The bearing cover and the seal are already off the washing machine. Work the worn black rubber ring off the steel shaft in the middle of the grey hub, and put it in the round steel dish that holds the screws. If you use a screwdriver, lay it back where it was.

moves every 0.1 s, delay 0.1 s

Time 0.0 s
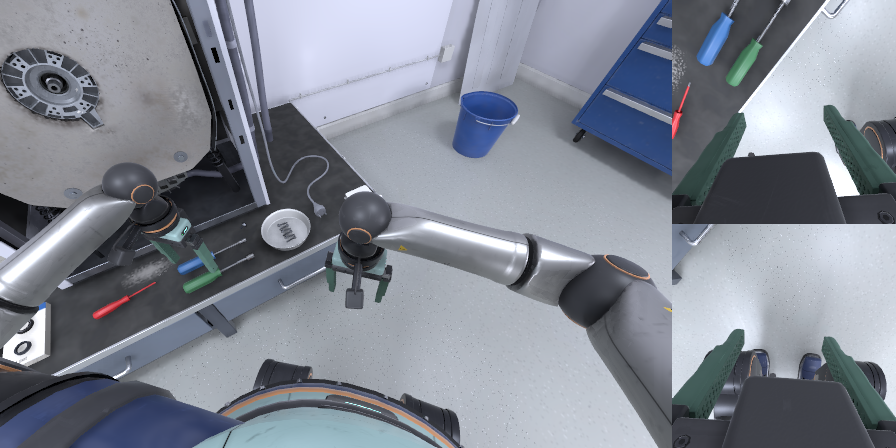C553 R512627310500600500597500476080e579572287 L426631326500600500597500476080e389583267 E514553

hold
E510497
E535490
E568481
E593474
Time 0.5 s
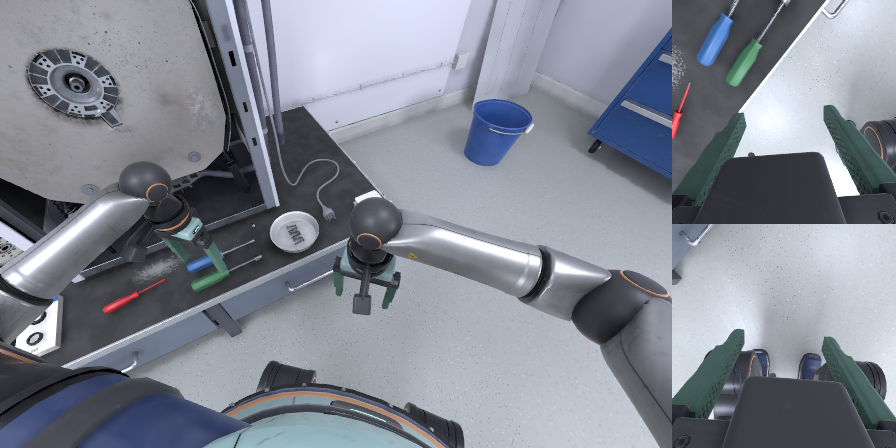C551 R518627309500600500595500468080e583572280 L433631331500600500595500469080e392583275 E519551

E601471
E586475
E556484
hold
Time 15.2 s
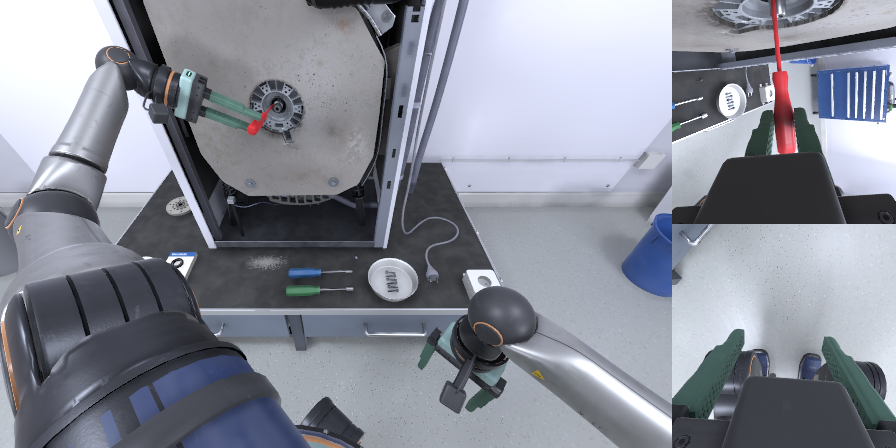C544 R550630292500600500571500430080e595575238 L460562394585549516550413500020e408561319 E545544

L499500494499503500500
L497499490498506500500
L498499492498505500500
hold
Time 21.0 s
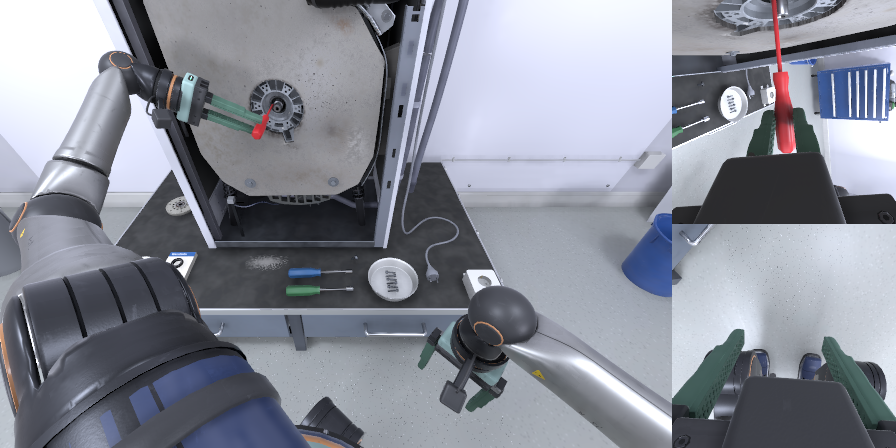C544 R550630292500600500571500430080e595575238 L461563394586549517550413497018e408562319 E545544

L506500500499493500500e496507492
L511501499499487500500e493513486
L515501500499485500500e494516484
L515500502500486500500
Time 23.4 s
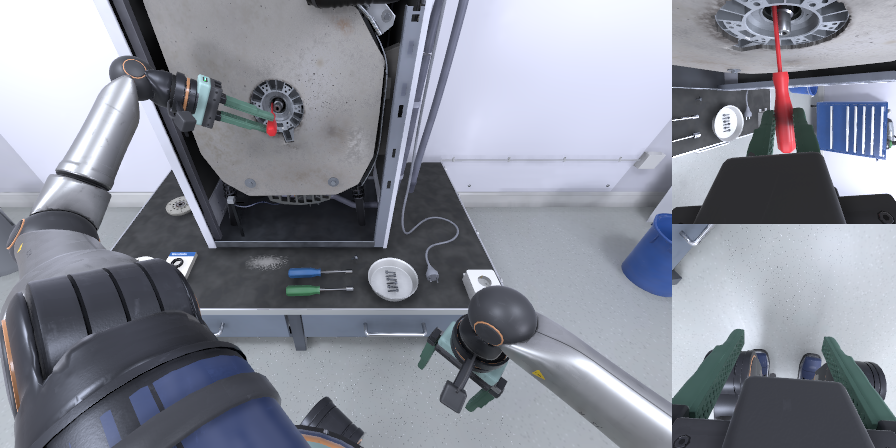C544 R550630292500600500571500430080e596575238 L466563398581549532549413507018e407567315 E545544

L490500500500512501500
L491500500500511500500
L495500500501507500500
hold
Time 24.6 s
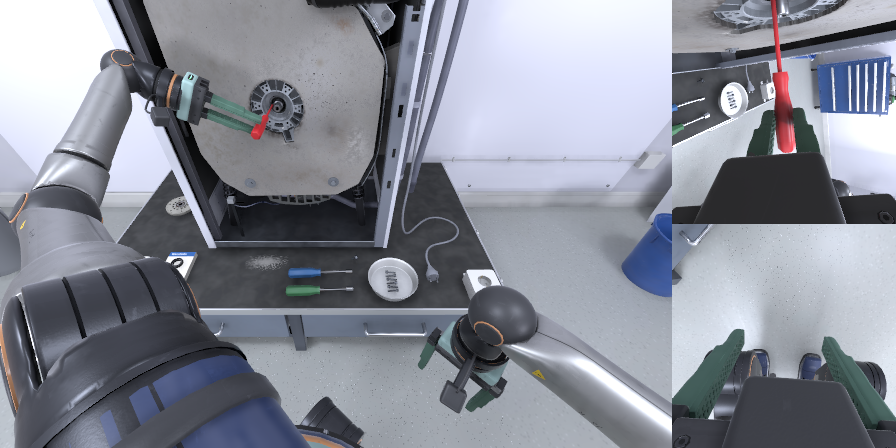C544 R550630292500600500571500430080e596575238 L460564394586549513550413496018e409560320 E545544

L506500500499493500500e495508490
L512500500499486500500
L515500501500483500500
L515500503500484500500
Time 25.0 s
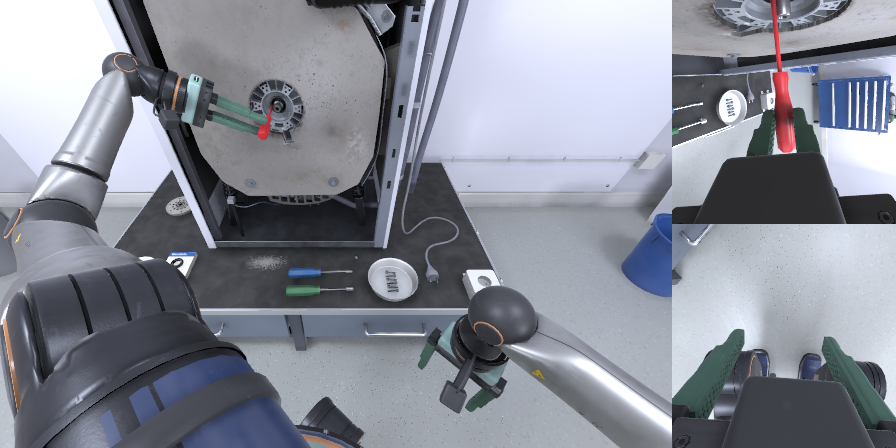C544 R550630292500600500571500430080e595575238 L465564394582550527550414505018e407566315 E545544

L509500505500490500500
L502500507
L499500506
L498500507
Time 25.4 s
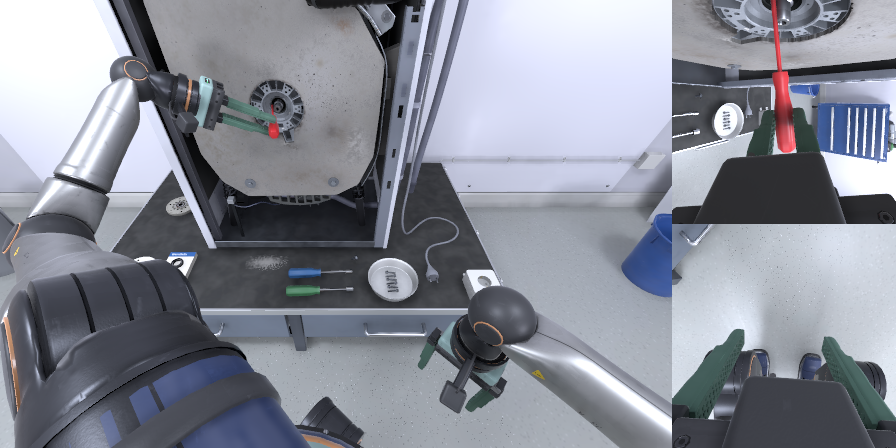C544 R550630292500600500571500430080e595575238 L467564396580550534550414510018e406567314 E545544

L496500507501501499500
L495499501500504500500
L492500499500508500500
L489500499500511501500
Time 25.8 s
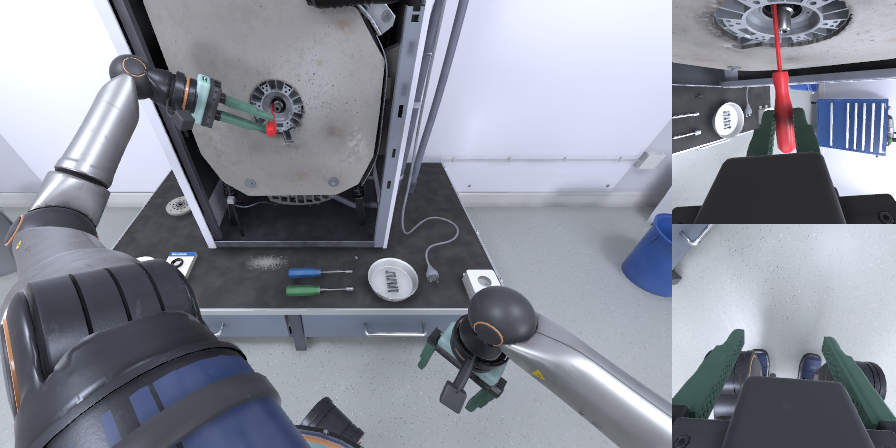C544 R550630292500600500571500430080e595575238 L465564397581549530550414507018e407565315 E545544

L488500500500513500500
L488499500500513501500
L492499499500509501500
L495499498500505500500
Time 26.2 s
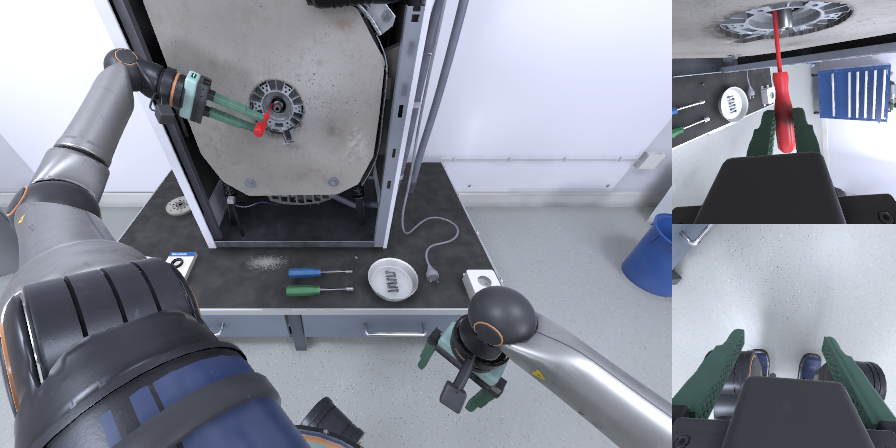C544 R550630292500600500571500430080e595575238 L460564397586550513551414498018e409557321 E545544

L496499497501504500500
L495499496500505500500
L494499495500506500500
L493499494500507500500
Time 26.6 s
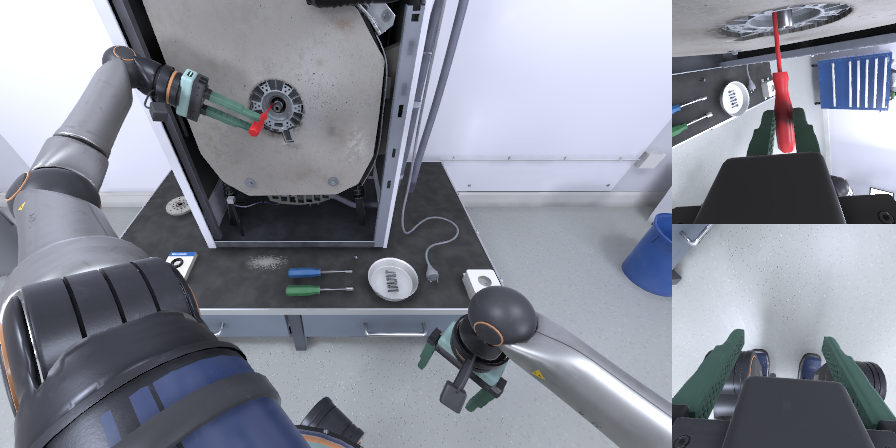C544 R550630292500600500571500430080e595575237 L458564397586549509550413495018e410554323 E545544

hold
hold
hold
L500500493500501500500
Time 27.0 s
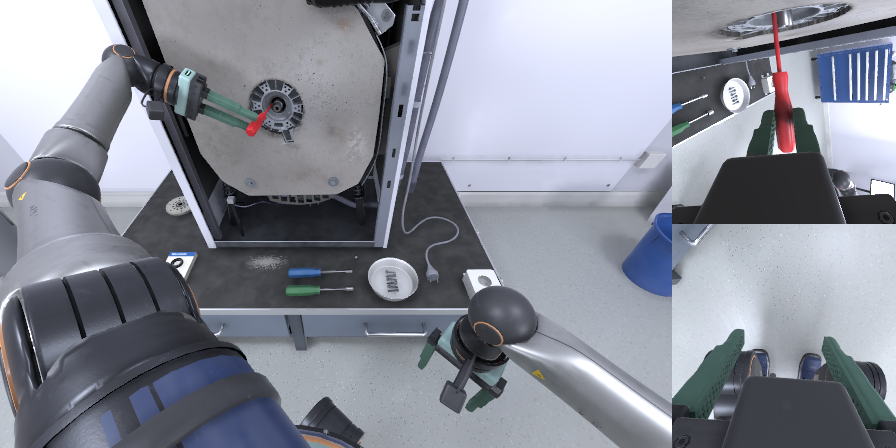C544 R550630292500600500571500430080e595575237 L458564397587550507550414494018e411552324 E545544

L502500493500498500500
L503499493499498500500
L502499493499498500500
L502499493500498500500
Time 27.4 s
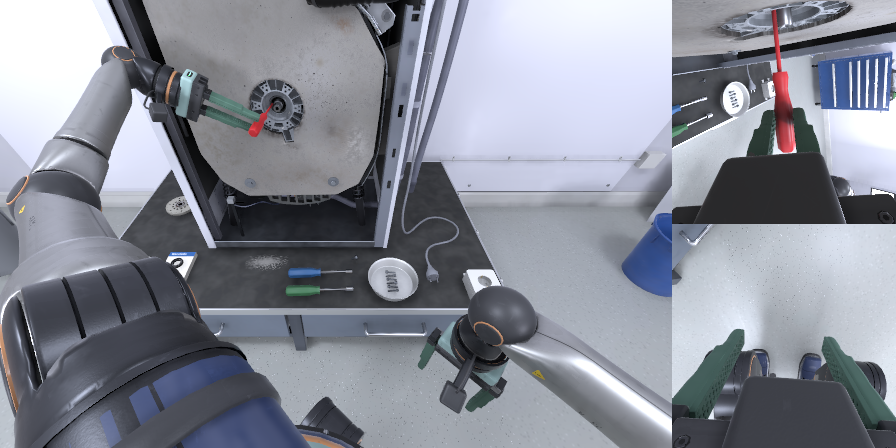C544 R550630292500600500571500430080e595575237 L459563396586550511551414496018e410556322 E545544

L502500493
L501499494499501500500
hold
hold
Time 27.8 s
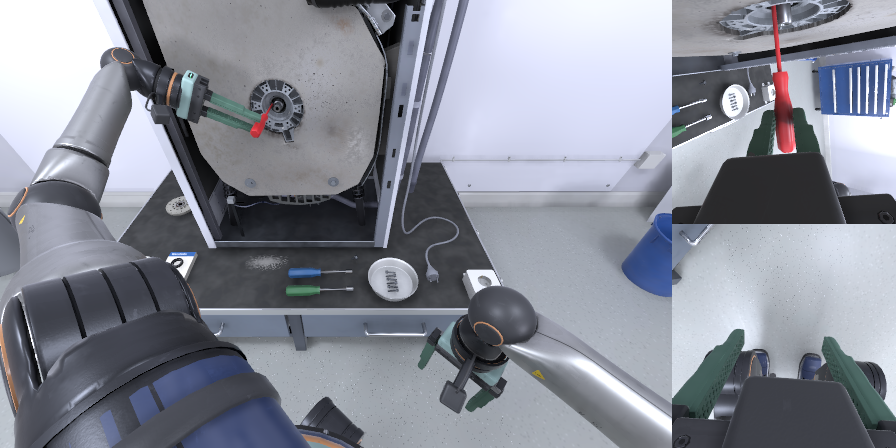C544 R550630292500600500571500430080e595575238 L460563396586550514551414497018e409559321 E545544

hold
L501500496500501500500
L502500497
hold
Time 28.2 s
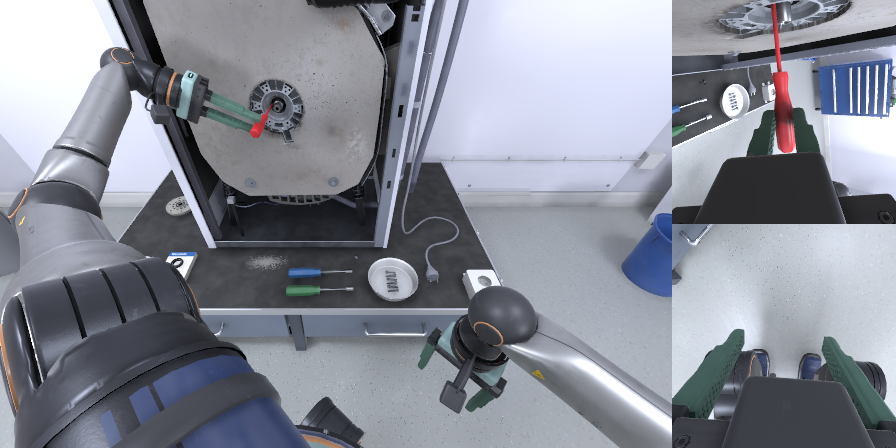C544 R550630292500600500571500430080e595575238 L460564395586550514551414497018e409559321 E545544

L500500497499502500500
L498500496499504500500
L497500496499506500500
L497500496499506500500
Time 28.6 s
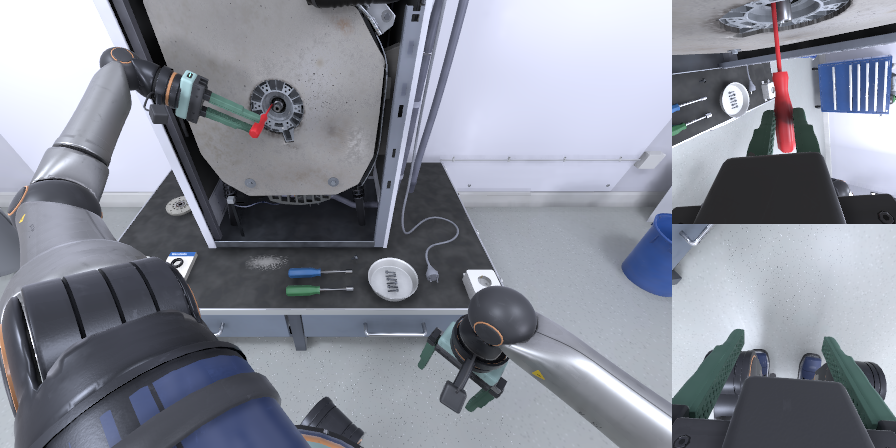C544 R550630292500600500571500430080e595575238 L459564395586550512550414496018e409558321 E545544

L497499496500506500500
L498499495500505500500
L499499494
hold
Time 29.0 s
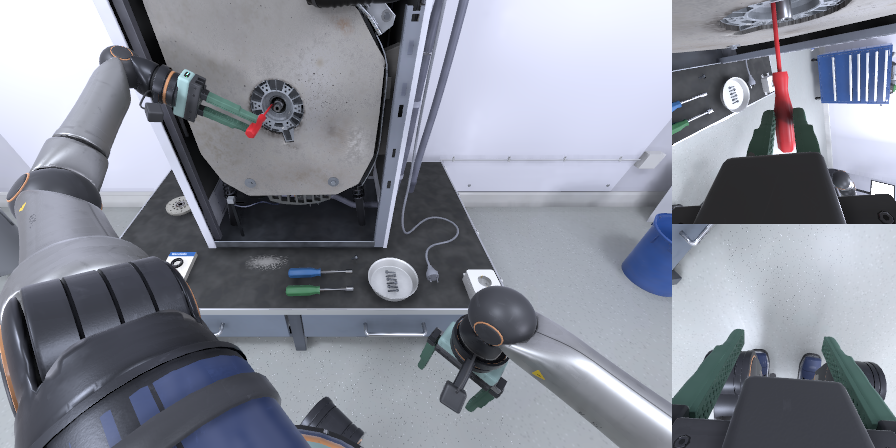C544 R550630292500600500571500430080e595575237 L458564395586550507550414494018e410555323 E545544

L500499495
hold
hold
hold
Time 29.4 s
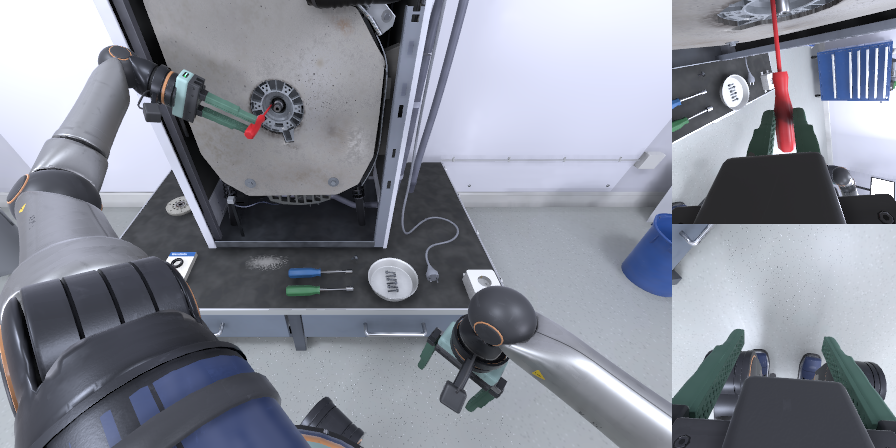C544 R550630292500600500571500430080e596575238 L458563394587550506550414494018e410555323 E545544

L508501499500493500500
L514502499500485500500e491527482
L517501500500482500500e492527481
L517500502500482500500e494522483
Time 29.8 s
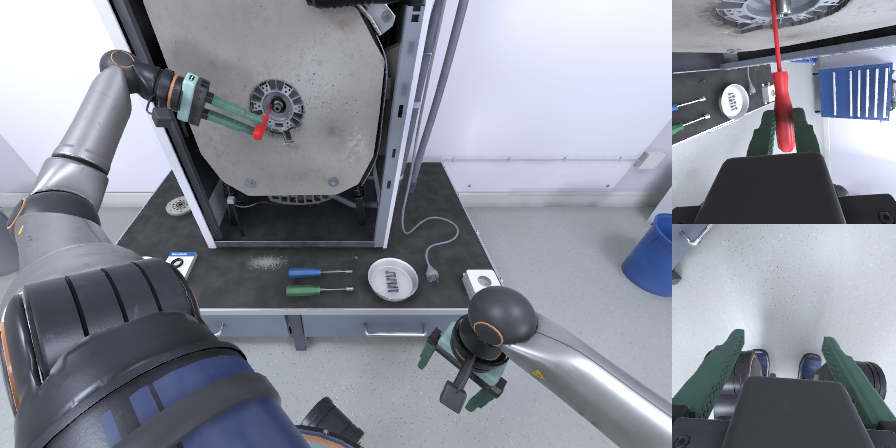C544 R550630292500600500571500430080e596575238 L462564394584550519551414500018e408561319 E545544

L513499503500486499500
L507500504500492499500
L500500503500499499500
L495500501500504500500
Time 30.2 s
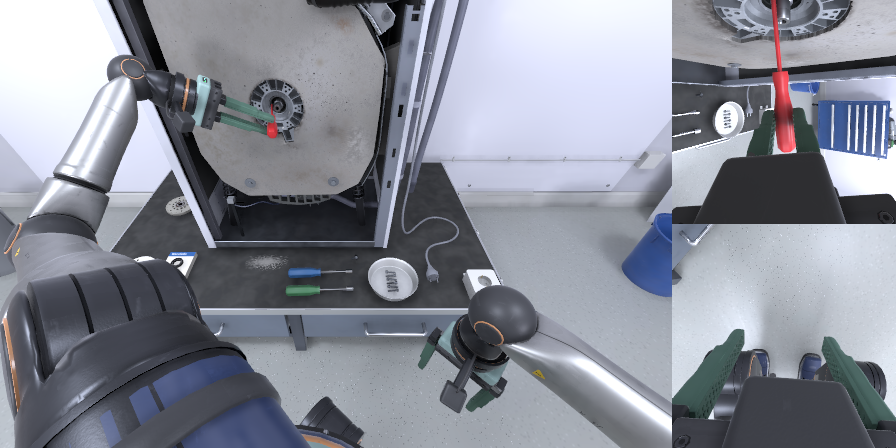C544 R550629292500600500571500430080e595575238 L466563395580550533550414509018e407567314 E545544

L489500500500510500500
L485500500500515500500
L485500501500516500500
L488499501500514501500
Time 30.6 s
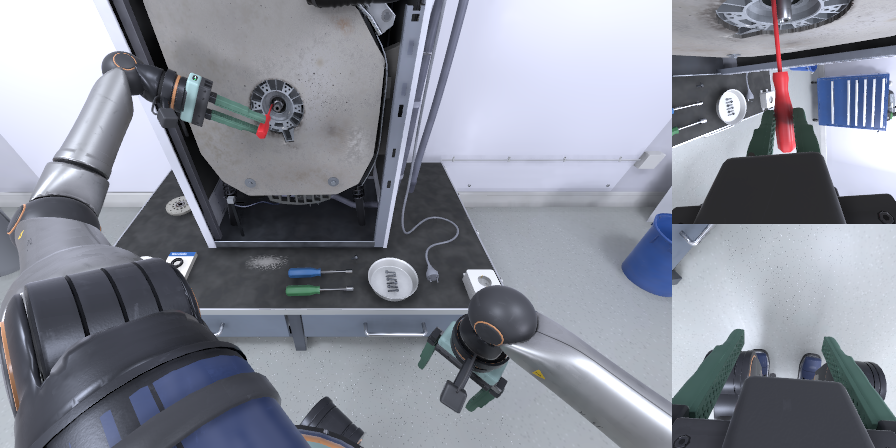C544 R550629292500600500571500430080e596575238 L461563395585549517550413500018e408563318 E545544

L492499500500509501500
L495499499501506500500
L497499498501504500500
hold
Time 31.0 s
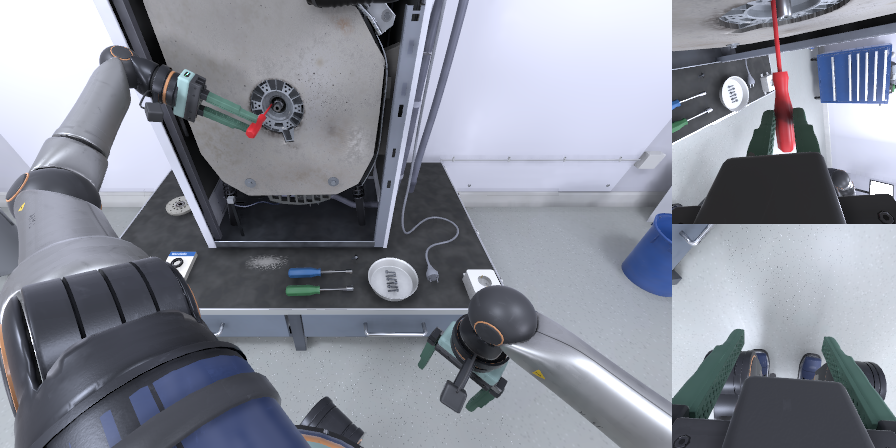C544 R550629292500600500571500430080e596575238 L458563395587549506550413494018e410554323 E545544

L500500498500502500500
L500500497500502500500
L500500497
L500500497500502500500
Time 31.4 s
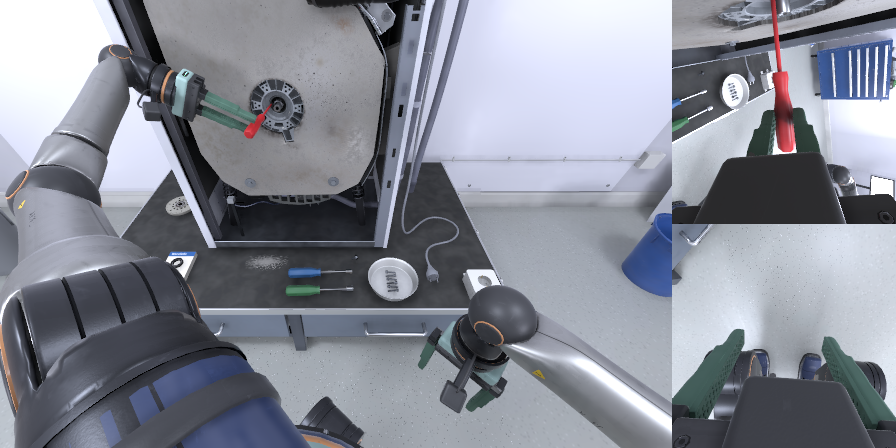C544 R550629292500600500571500430080e596575238 L457563394587550505550414493018e410554323 E545544

L500500497
L500500497
hold
hold
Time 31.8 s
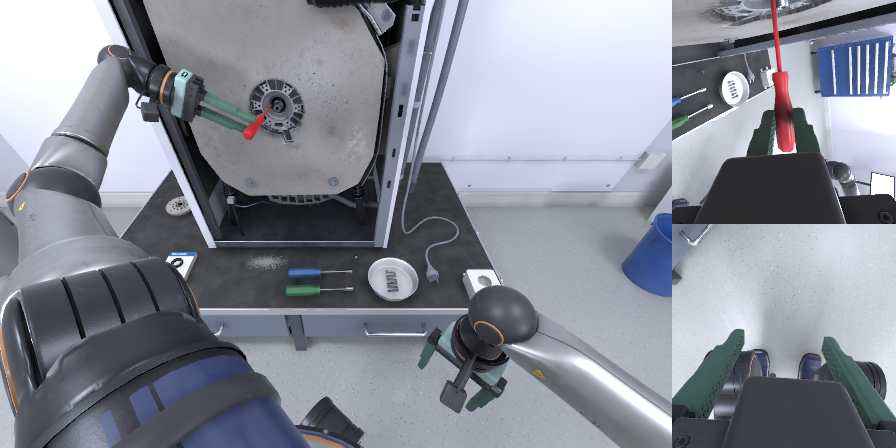C544 R550629292500600500571500430080e596575238 L457563393587550504550414492018e410555323 E545544

L500500500
hold
L501500500
L506501499499494500500
L512501498499487500500
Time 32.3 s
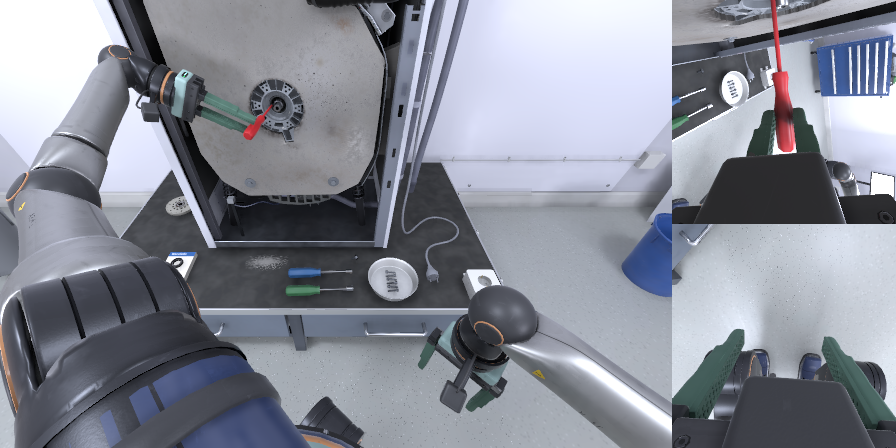C544 R550629292500600500571500430080e595575238 L459563393586550506550414495018e409557322 E545544

L515500499499483500500
L516499501500482500500e493522482
L514500503500485500500
L510500504500490499500
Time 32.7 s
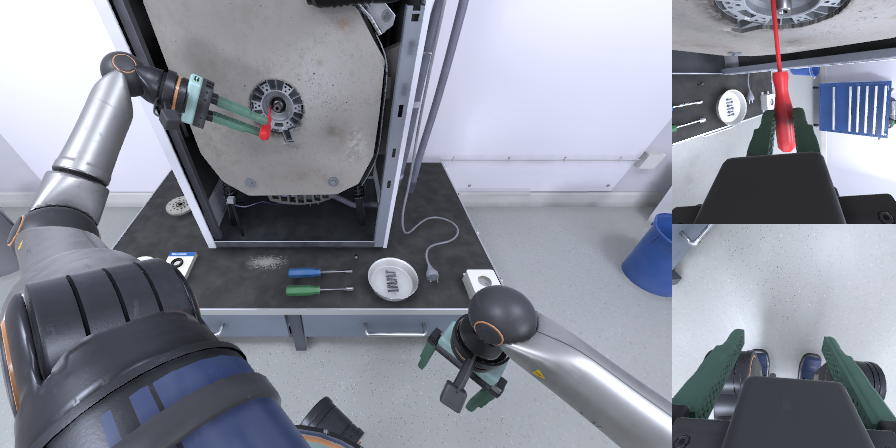C544 R550630292500600500571500430080e596575238 L464563393582550526551414506018e407566316 E545544

L505500505500495499500
L501500507
hold
hold
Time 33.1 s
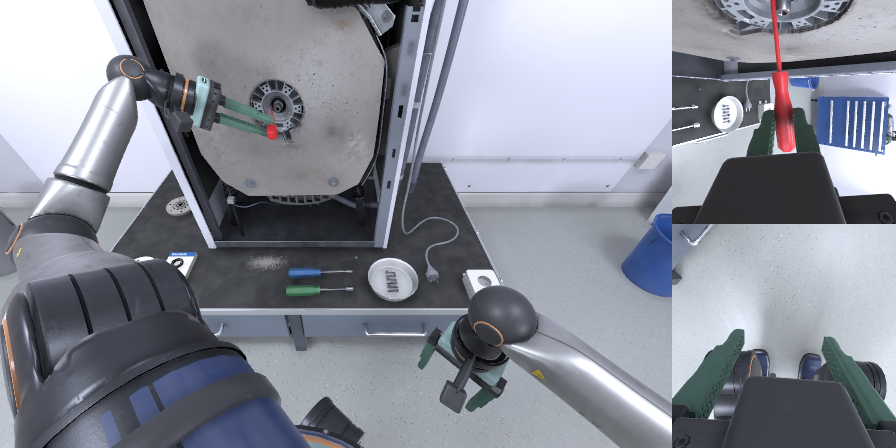C544 R550630292500600500571500430080e595575238 L467563394581550530550414510018e407567314 E545544

L500500503
L501500500
L501500499
L501500498
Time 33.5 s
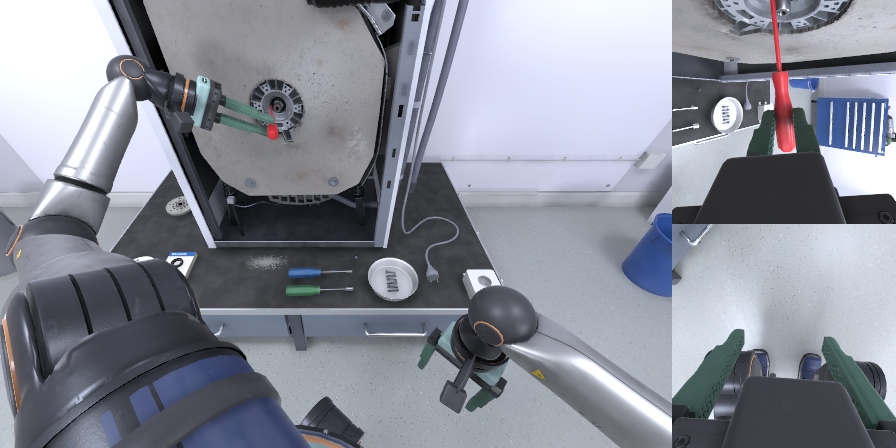C544 R550630292500600500571500430080e596575238 L467563393581550531549414510018e407568314 E545544

L501500499
hold
hold
L501499500
hold
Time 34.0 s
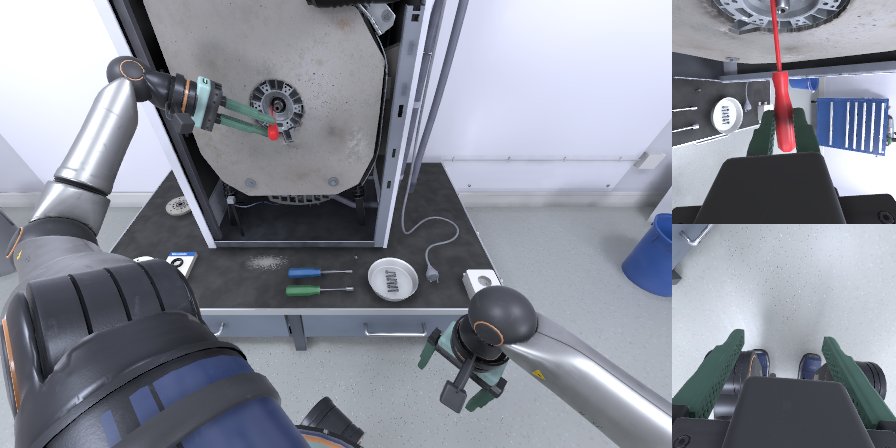C544 R550630292500600500571500430080e596575238 L467563393581550531549414509018e407568314 E545544

L501500502
L500500504
L499500504
L498500503
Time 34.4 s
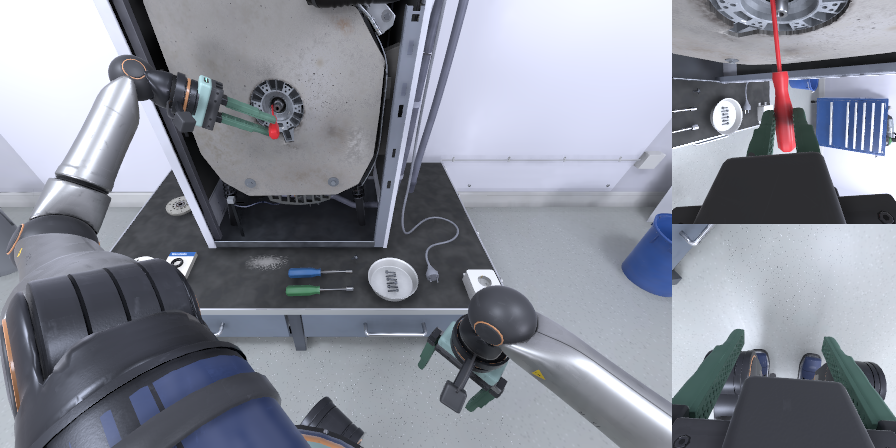C544 R550630292500600500571500430080e596575238 L467563394581550531549414509018e407568314 E545544

L498500503500501500500
L498500503
L499500502
hold
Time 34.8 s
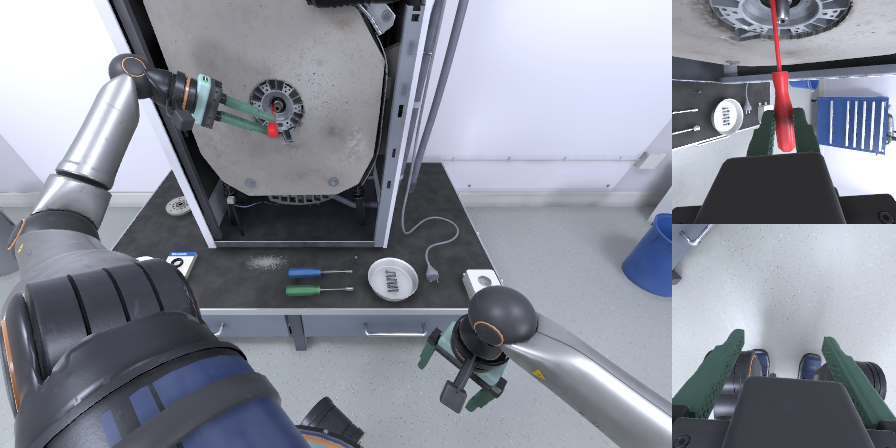C544 R550630292500600500571500430080e596575238 L467563395581550530550414509018e407567315 E545544

hold
L492500500500509500500
L484500499500517500500
L482499499500519500500
L484499500500518501500
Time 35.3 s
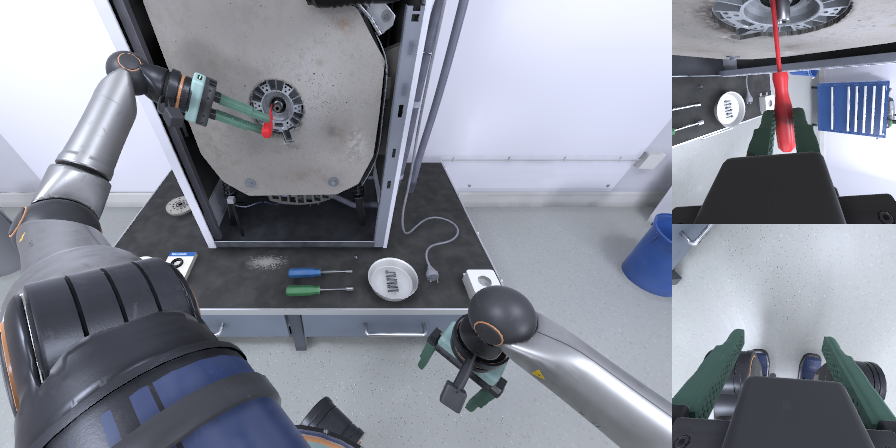C544 R550630292500600500571500430080e596575238 L463563395585550520550413503018e408562318 E545544

L489499500500513501500
L494499500501508500500
L497499499501505500500
hold
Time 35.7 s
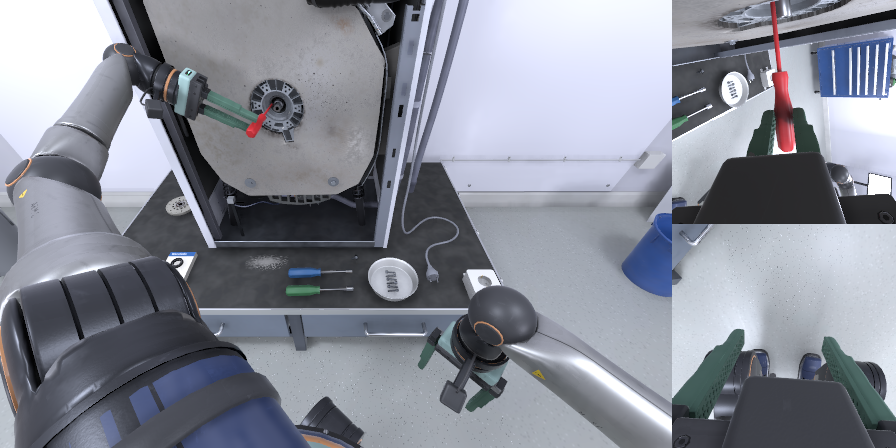C544 R550630292500600500571500430080e596575238 L458563395587550503550414494018e411551325 E545544

L500499498501502500500
L500499498501503500500
L500499497
L501499496
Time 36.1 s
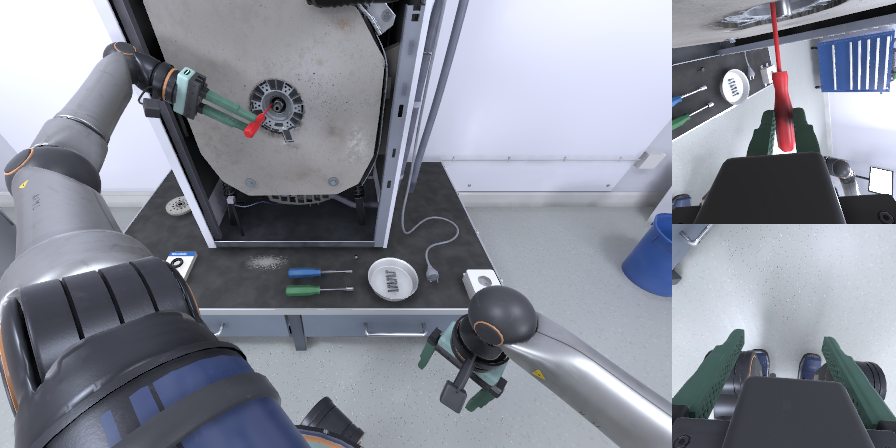C544 R550630292500600500571500430080e596575238 L457563395586550500550414492018e412548326 E545544

hold
L501499495
hold
hold
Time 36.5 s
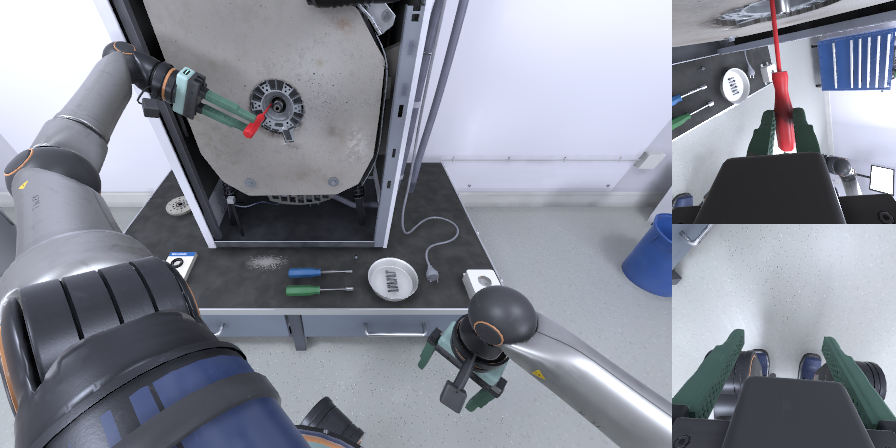C544 R550630292500600500571500430080e596575238 L457563394587550500550414491018e412549325 E545544

L501500498
L501500497
hold
hold
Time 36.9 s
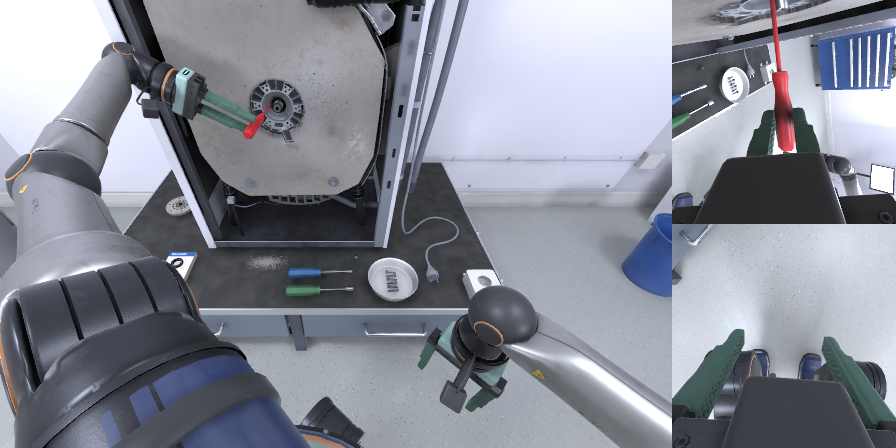C544 R550630292500600500571500430080e596575238 L457563394586550500550414491018e411550325 E545544

hold
L507501499498493500500
L515500498498486500500
L517500499499483500500
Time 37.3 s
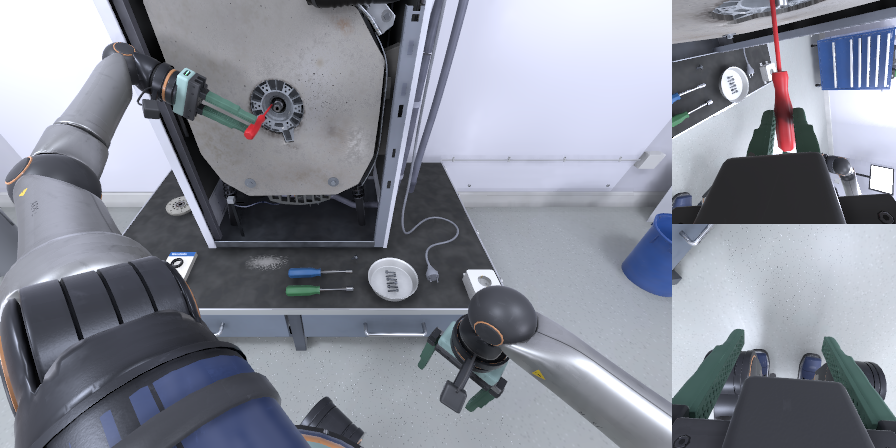C544 R550630292500600500571500430080e596575238 L460563393586550504551414496018e410557322 E545544

L516500501500483500500e493526483
L514500502500485499500e494518485
L512500503501488499500
L507500504501493500500
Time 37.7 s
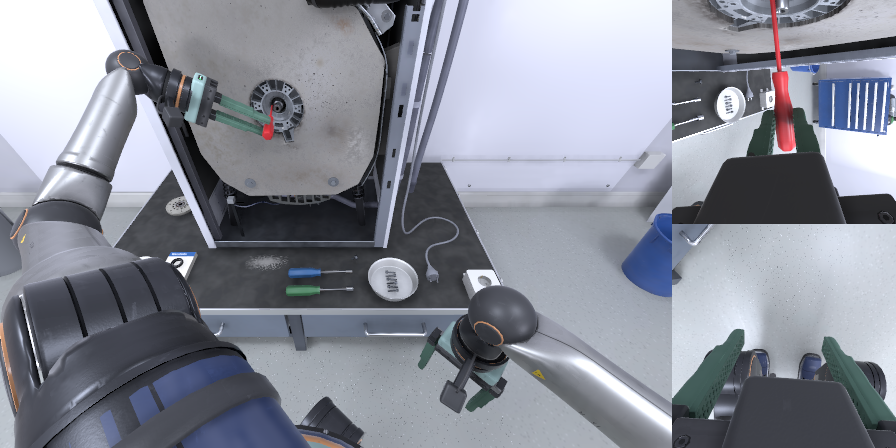C544 R550630292500600500571500430080e595575238 L466563394583550523550414506018e408565317 E545544

L502500503500498500500
L500499503
L500500503
L500500503
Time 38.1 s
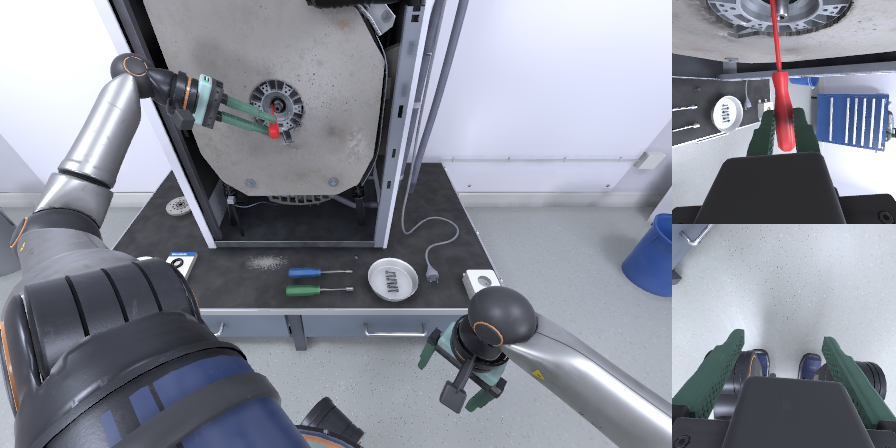C544 R550630292500600500571500430080e595575238 L467563395582550528550414509018e408566316 E545544

L499500502500501500500
L493500501500507500500
L487501500500514500500
L484501499499517500500
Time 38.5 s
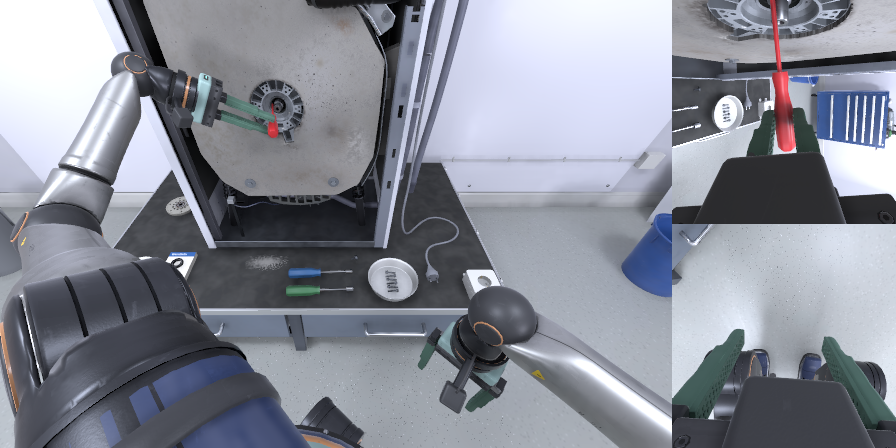C544 R550630292500600500571500430080e595575238 L466563396583550525550414507018e408564318 E545544

L485499499500517500500
L491499500500511501500
L497499500
hold
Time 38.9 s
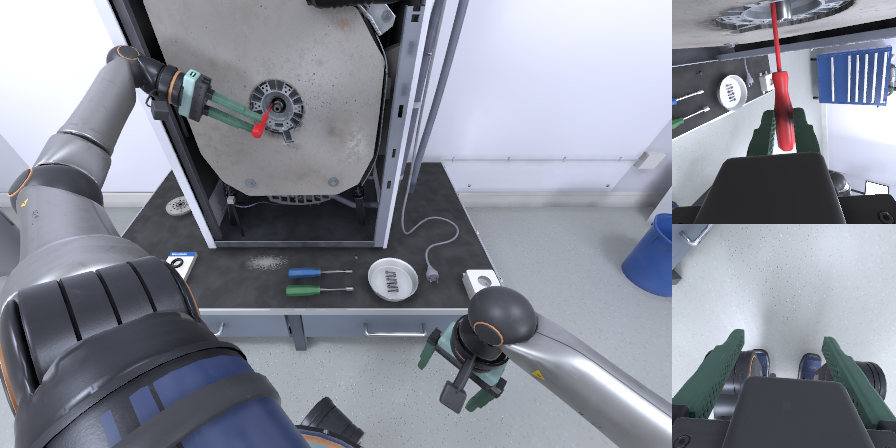C544 R550630292500600500571500430080e595575238 L460564396586551505551414497018e411553324 E545544

L500500500501500499500
hold
L500499500
hold
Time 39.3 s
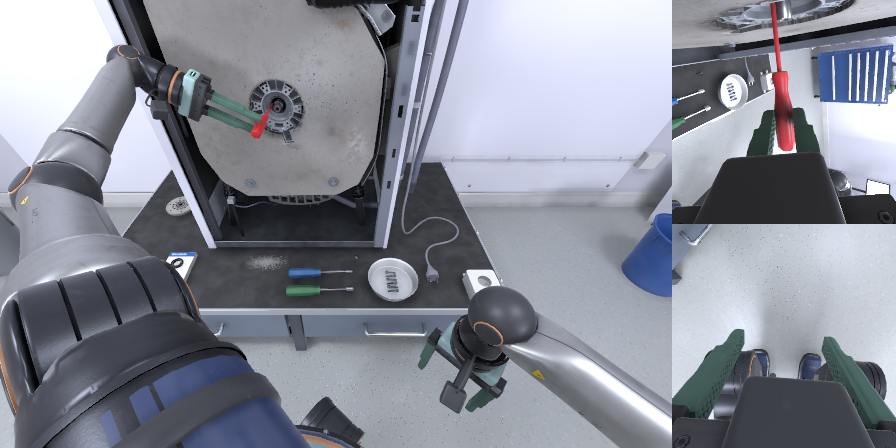C544 R550630292500600500571500430080e596575238 L460564396586550506550414497018e411553324 E545544

hold
L501497499501501508500
L502496499501502516500
L502494498501502519500
L502494498501503519500
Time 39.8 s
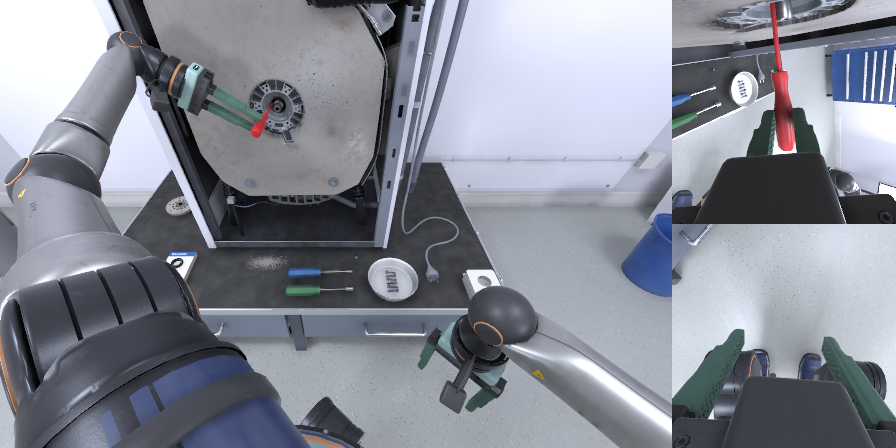C544 R550630292500600500571500430080e596575238 L460563396580560505560420497018e411549325 E545544

L502494498501504519500
L502493497501504518500
L501493497500505518500
L501492497499506518500
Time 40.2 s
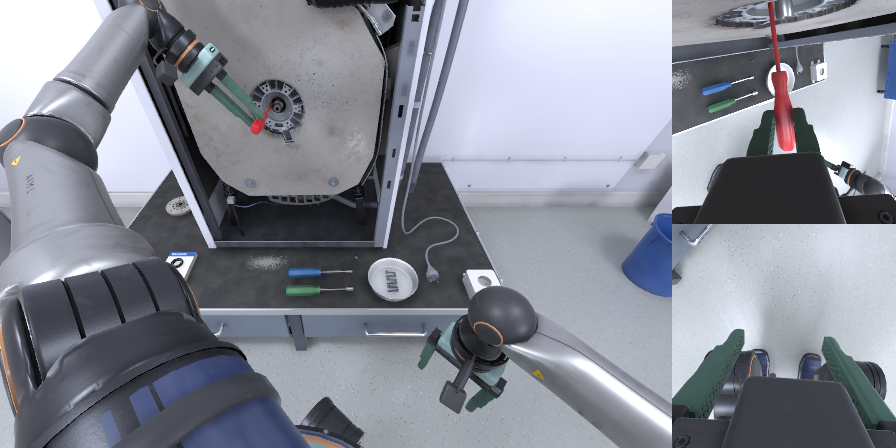C544 R550630292500600500571500430080e596575237 L460561395559581503581441497018e415539328 E545544

L502492497499506518500
L503492496499506518500
L504492496499505518500
L505492496499505518500
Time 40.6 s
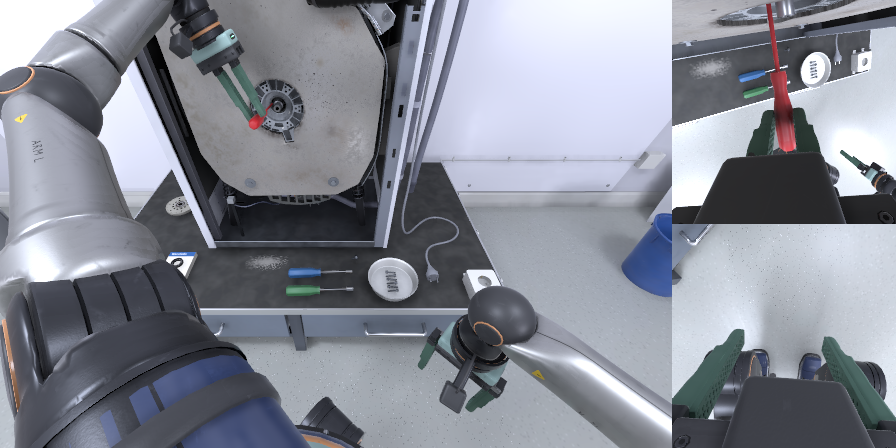C544 R550630292500600500571500430080e596575237 L460559395534594498594466495018e422526331 E545544

L506493495498504518500
L506494495499503517500
L505495495499503511500
hold
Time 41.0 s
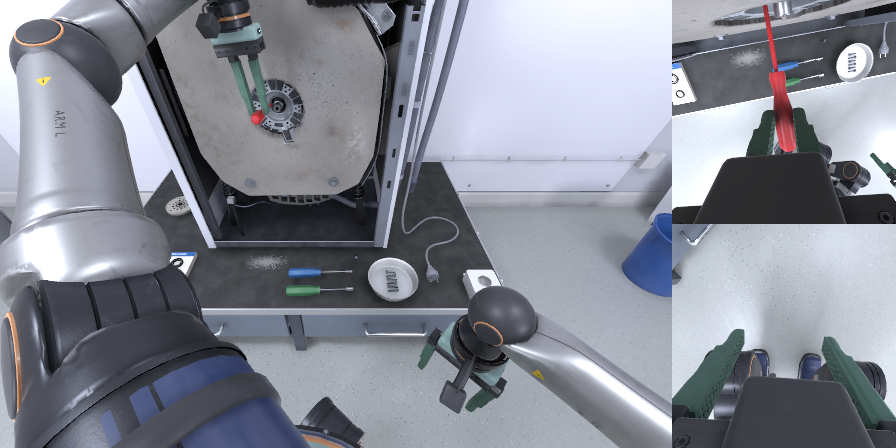C544 R550630292500600500571500430080e595575237 L462557395505600497600495494019e433516334 E545544

hold
hold
L502500499
hold
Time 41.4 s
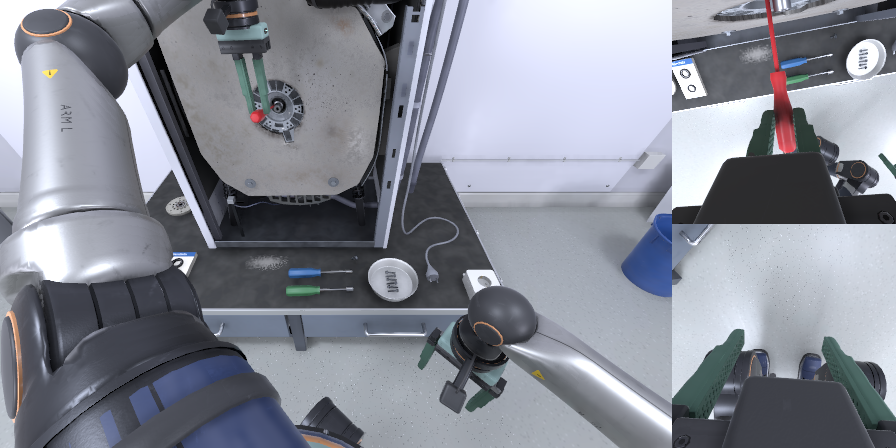C544 R550630292500600500571500430080e596575238 L462556395503600495600497494018e433516334 E545544

hold
hold
Le501494498
Le503488496
Le503487495
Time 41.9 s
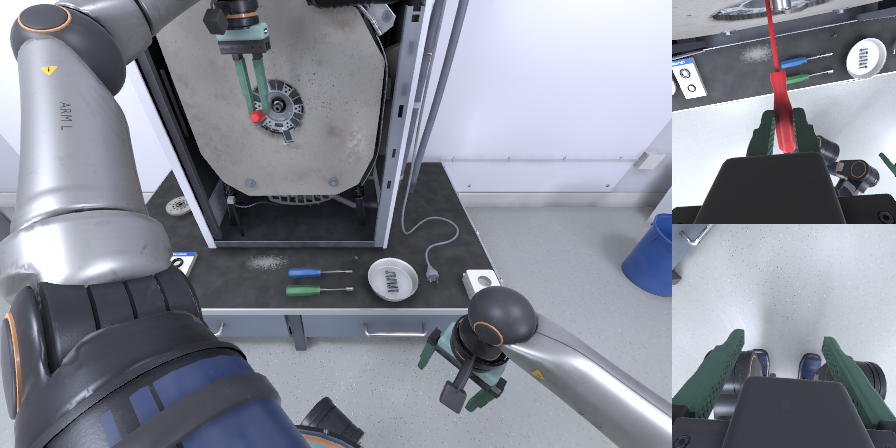C544 R550630292500600500571500430080e596575238 L462556395503600495600497493018e433515334 E545544

Le504487495
Le504487495
Le505487495
L502499500e507486495
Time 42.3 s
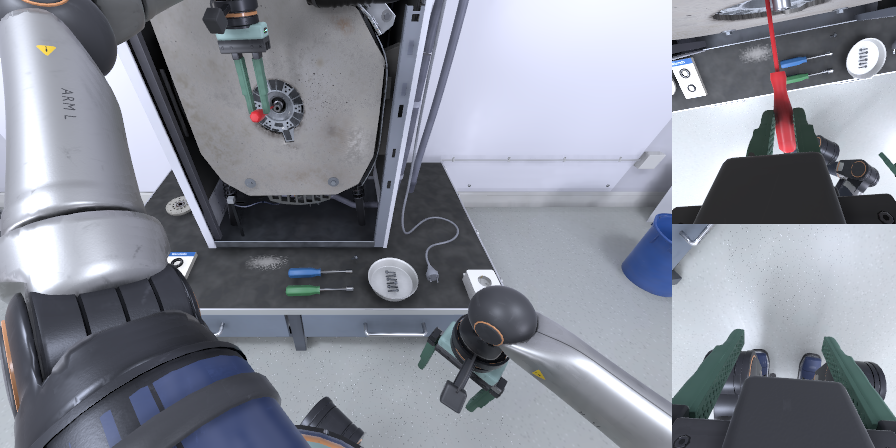C544 R550630292500600500571500430080e596575238 L462556394503600495600497493018e435509332 E545544

Le508486495
Le509487495
Le510488495
L501499500
